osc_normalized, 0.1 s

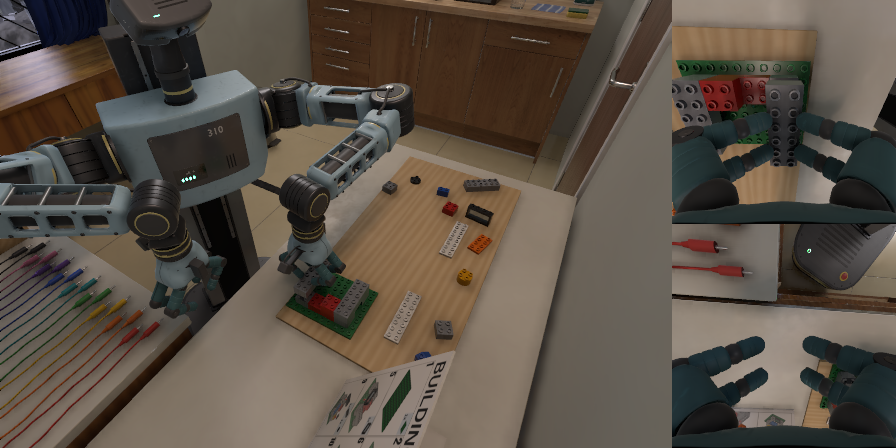R 385 -133 877, 0 0 -100, -50 86 0, 32, tips 19 -24 109, 19 24 109, -19 24 109, -19 -24 109. L 422 91 820, 0 0 -100, -90 -45 0, 20, tips 19 18 109, 19 -18 109, -19 -18 109, -19 18 109. Base. Camera 870 -123 1451, -61 38 -69, 54 84 -2

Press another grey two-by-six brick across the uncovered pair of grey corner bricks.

[0.000, 0.000, 0.000, 0.000, 0.000, 0.000, 0.42, 0.000, 0.000, 0.000, 0.000, 0.000, 0.000, 0.000, 0.000, 0.000, 0.000, 0.000, 0.000, 0.000, 0.000, 0.000, 0.000, 0.000, 0.000, 0.91, 0.000, 0.000, 0.000, 0.000, 0.000, 0.000, 0.000, 0.000, 0.000, 0.000, 0.000, 0.000, 0.000, 0.000, 0.000]
